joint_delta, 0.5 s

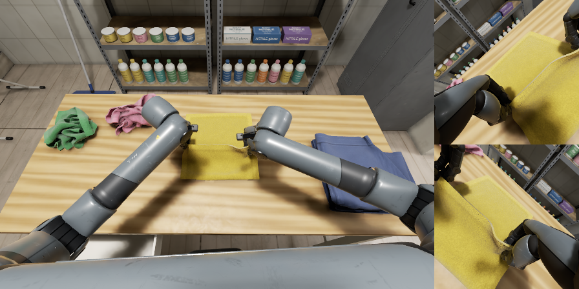R joints 21 47 -53 113 30 -72 57, 479 -138 851, -30 2 -95, 95 9 -30, 0, tips 17 44 122, 24 57 125, 6 55 124, -13 50 121. L joints 17 23 -38 103 20 -83 35, 509 92 864, -31 1 -95, -93 19 31, 0, tips 17 -45 121, 24 -56 124, 6 -55 124, -13 -51 121. Torso joints 746. Base. Head -3 58. Camera 119 -4 1486, 53 -3 -85, -5 -100 0

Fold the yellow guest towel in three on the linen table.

R535474484421535524475500t504523489i499482492m500493497r500500500 L538478494395520545481500t503480490i499516493m500506497r500499500 B500500500
